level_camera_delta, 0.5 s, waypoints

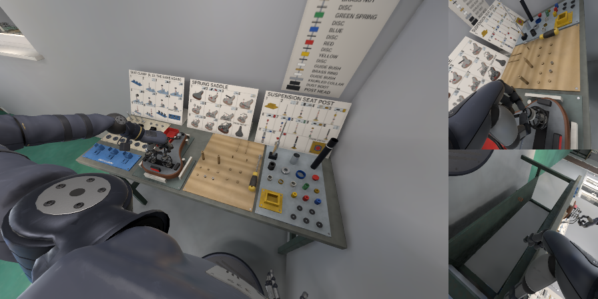R 233 746 -11, 52 30 80, -86 22 47, 96, tips 15 -12 123, 21 106 124, 4 106 125, -13 107 122, -28 104 102. L -274 527 436, 0 100 0, -93 0 -38, 0, tips 17 -36 106, 19 -56 108, 7 -45 63, -10 -42 56, -22 -42 51. Head 32 49. Camera 1448, 0 75 66, 100 0 0

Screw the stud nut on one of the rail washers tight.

R500500500t500500500r500500500 L503501497500625501500t501493497i502507496m500500500r500500500l500500500
